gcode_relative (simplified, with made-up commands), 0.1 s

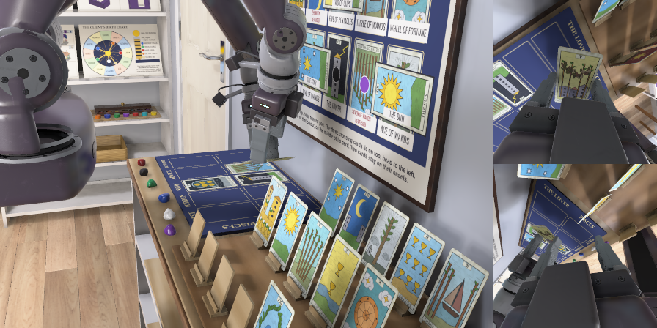R 453 -79 205, 5 35 -93, -67 -68 -29, 76. L 502 43 132, 3 -30 -95, -66 -72 21, 70. Base. Camera 109 -901 481, 33 88 -34, 94 -34 2

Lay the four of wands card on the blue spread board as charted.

T1 G91 G1 X1.3 Y-6.1 Z-3.7 A-4.2 B-2.0 C7.6 S75.8
T2 G91 G1 X8.3 Y-1.4 Z-10.1 A3.2 B2.0 C7.8 S68.7
